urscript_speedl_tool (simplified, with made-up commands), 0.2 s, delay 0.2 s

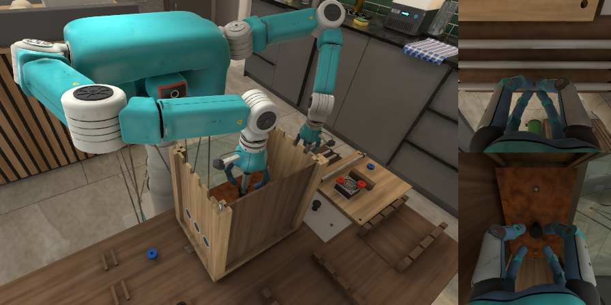R 76 488 439, -1 100 -1, 20 1 98, 43, tips 0 -28 123, 28 0 123, 0 28 123, -28 0 123. L 336 639 750, 0 100 0, -19 0 -98, 11, tips 0 12 121, 13 0 121, 0 -13 122, -13 0 121. Base. Camera 650, 5 66 75, 100 -7 0

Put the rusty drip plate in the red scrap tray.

right: speedl(in_tool([0.000, 0.000, 0.000, 0.00, 0.00, 0.00]), a=5)
right: rq_move(168)
right: set_thumb([0.000, 0.000, 0.000])
right: set_index([0.000, 0.000, 0.000])
right: set_middle([0.000, 0.000, 0.000])
right: set_ring([0.000, 0.000, 0.000])
left: speedl(in_tool([-0.001, 0.001, 0.009, 0.00, 0.00, 0.00]), a=5)
left: rq_move(255)
left: set_thumb([0.000, 0.000, 0.000])
left: set_index([0.000, 0.000, 0.000])
left: set_middle([0.000, 0.005, -0.005])
left: set_ring([0.000, 0.000, 0.000])
set_base([0.000, 0.000, 0.00])
